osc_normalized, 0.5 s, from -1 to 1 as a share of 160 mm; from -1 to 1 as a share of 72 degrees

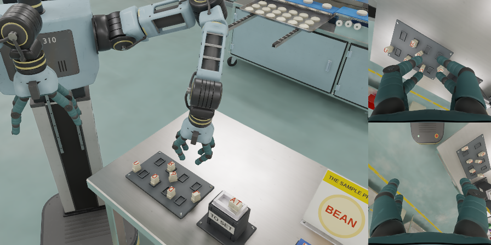R 411 27 316, 0 0 -100, 0 100 0, 112, tips 19 -66 131, 19 66 131, -19 66 131, -19 -66 131. L 416 369 132, -14 -8 -99, 47 87 -14, 26, tips 19 21 131, 19 -21 131, -19 -22 131, -19 21 131. Base. Camera 1083 154 813, -75 21 -63, 26 97 2

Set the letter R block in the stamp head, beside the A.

[0.000, 0.000, 0.000, 0.000, 0.000, 0.000, -1.00, 0.000, 0.000, 0.000, 0.000, 0.000, 0.000, 0.000, 0.000, 0.000, 0.000, 0.000, 0.000, -0.314, -0.218, -0.245, 0.067, 0.251, 0.530, 0.53, 0.000, 0.000, 0.000, 0.000, 0.000, 0.000, 0.000, 0.000, 0.000, 0.000, 0.000, 0.000, 0.000, 0.000, 0.000]
